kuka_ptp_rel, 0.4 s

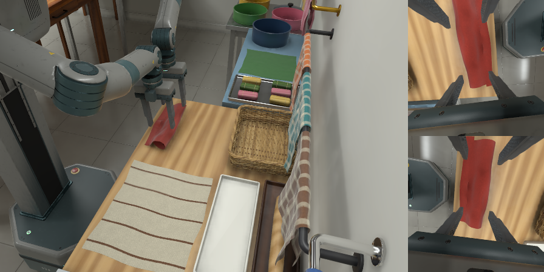R joints 76 11 -104 100 66 -77 4, 532 33 887, 11 -1 -99, 99 -1 11, 74. L joints 76 39 -106 114 62 -72 -8, 530 178 882, 11 0 -99, -99 0 -11, 74. Torso joints 831. Base. Camera 877 -787 1616, -16 73 -67, 97 25 3

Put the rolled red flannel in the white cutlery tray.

R: PTP_REL {A1 -0.85, A2 -1.15, A3 1.11, A4 -5.59, A5 4.88, A6 0.38, A7 -5.53}
R: GRIP(76.6)
L: PTP_REL {A1 -0.30, A2 -1.74, A3 0.49, A4 -5.31, A5 5.91, A6 0.15, A7 -5.18}
L: GRIP(76.5)
